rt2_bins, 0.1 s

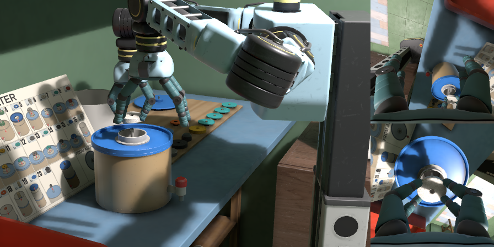R 413 38 222, 0 0 -100, -99 -17 0, 36, tips 19 -25 130, 19 27 131, -19 24 130, -19 -29 131. L 330 285 296, 0 0 -100, 100 -5 0, 112, tips 18 66 131, 19 -66 131, -19 -66 131, -19 66 131. Base. Camera 182 1366 640, 7 -95 -31, -100 -8 1

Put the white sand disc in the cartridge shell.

0 128 128 123 128 128 128 207 128 127 129 129 128 128 129 129 129 129 128 128 128 128 128 128 128 128 0 128 128 128 128 128 128 128 128 128 128 128 128 128 128 128
